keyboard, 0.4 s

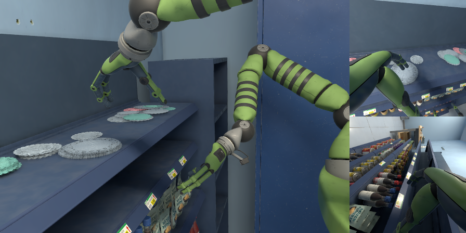R 23 394 898, -80 58 16, -24 -5 -97, 118, tips 15 -28 141, 24 111 144, 6 110 144. L -98 98 694, 16 83 53, 95 1 -30, 118, tips 15 28 141, 24 -110 144, 6 -111 144. Camera 1382, -1 20 98, 100 4 0

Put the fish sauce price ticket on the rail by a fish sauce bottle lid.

esc
